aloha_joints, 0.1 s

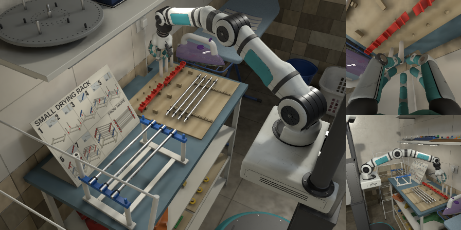R joints 22 61 49 -6 53 -18, 796 -314 1013, 25 -19 -95, 97 2 25, 32, tips 0 -24 147, 23 -8 147, 14 20 146, -14 20 146, -23 -7 147. Torso joints 746. Base. Camera -2 918 1921, 38 -64 -67, -86 -51 0
[0.378, 1.061, 0.848, -0.100, 0.927, -0.323, 0.21, 0.000, -0.024, 0.147, 0.023, -0.008, 0.147, 0.014, 0.020, 0.146, -0.014, 0.020, 0.146, -0.023, -0.007, 0.147, 0.746, 0.000, 0.000, 0.000]

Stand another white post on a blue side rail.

[0.391, 1.098, 0.801, -0.097, 0.924, -0.324, 0.21, 0.000, -0.024, 0.147, 0.023, -0.008, 0.147, 0.014, 0.019, 0.146, -0.014, 0.020, 0.146, -0.023, -0.007, 0.147, 0.746, 0.000, 0.000, -0.001]
